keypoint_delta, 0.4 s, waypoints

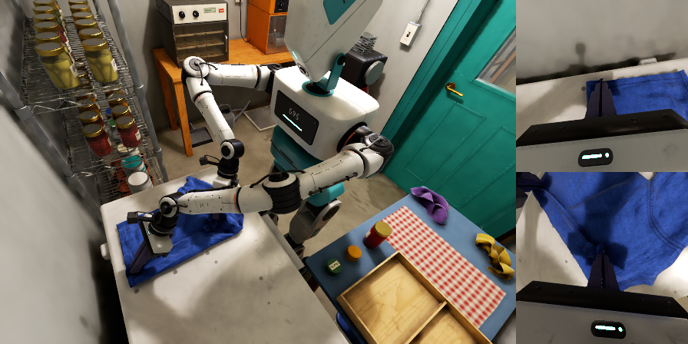R -85 755 473, -19 90 -39, 21 42 88, 3. L -309 761 279, -49 78 -38, -54 7 84, 3. Base. Camera 1646, 6 73 68, 100 -9 0

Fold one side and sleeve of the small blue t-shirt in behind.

R492504515504496489505501497 L497502504502500495498500503 B500500500
